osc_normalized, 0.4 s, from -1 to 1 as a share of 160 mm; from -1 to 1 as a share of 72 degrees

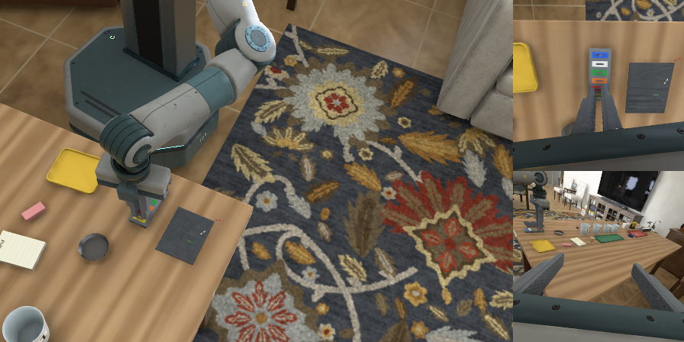R 645 -62 226, 56 78 -26, 83 -55 13, 128. L 638 547 31, -1 1 -100, -32 95 1, 11. Camera 1009 937 1070, -48 -20 -85, -52 85 10

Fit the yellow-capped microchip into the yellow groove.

[0.000, 0.000, 0.000, 0.000, 0.000, 0.000, -1.00, 0.002, -0.001, -0.005, -0.005, -0.002, 0.002, 0.87]
